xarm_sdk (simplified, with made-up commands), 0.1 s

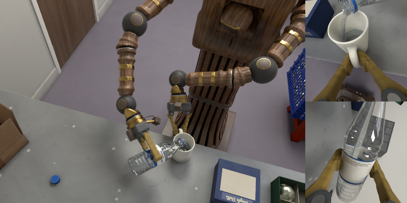R 693 -111 124, 57 77 -31, 16 27 95, 56. L 526 -67 59, 65 35 -67, 48 -88 0, 6. Camera 1031 -15 888, -58 -20 -79, -39 92 5
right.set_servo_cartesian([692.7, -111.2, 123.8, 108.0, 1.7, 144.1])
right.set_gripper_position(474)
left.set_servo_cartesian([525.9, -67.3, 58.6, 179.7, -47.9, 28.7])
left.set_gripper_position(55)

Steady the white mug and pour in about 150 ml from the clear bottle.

right.set_servo_cartesian([692.8, -111.1, 124.9, 108.2, 2.2, 144.3])
right.set_gripper_position(460)
left.set_servo_cartesian([525.9, -67.3, 58.3, 179.7, -47.9, 28.8])
left.set_gripper_position(39)
